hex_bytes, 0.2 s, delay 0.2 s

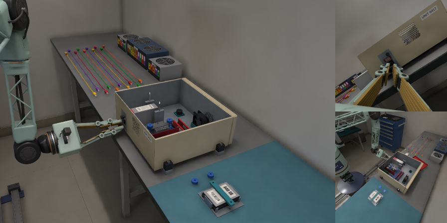R -179 669 970, 87 0 50, 37 67 -65, 13. Base. Camera 1512, 2 52 85, 100 -5 0

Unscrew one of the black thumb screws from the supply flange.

7F97D27FD80480E434F5C800800800
